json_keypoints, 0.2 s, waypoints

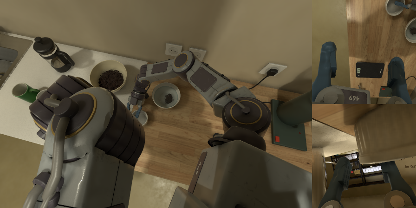R 397 -204 49, -7 83 -56, -100 -8 0, 37. L 306 -60 438, 0 0 -100, 0 -100 0, 72. Base. Camera 185 -50 789, 16 -32 -93, -90 -44 0
{"right": {"points": [404.9, -303.0, 116.7, 425.5, -201.7, 49.5, 368.6, -206.3, 49.4]}, "left": {"points": [305.6, -60.2, 558.0, 305.5, -106.1, 438.0, 305.5, -14.1, 438.0]}, "base": [0.0, 0.0, 0.000]}

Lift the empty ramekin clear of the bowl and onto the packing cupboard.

{"right": {"points": [407.4, -321.9, 163.7, 436.1, -219.8, 96.7, 363.3, -225.8, 96.2]}, "left": {"points": [305.6, -60.4, 558.1, 305.6, -106.3, 438.1, 305.6, -14.3, 438.1]}, "base": [-0.2, 0.3, 0.000]}
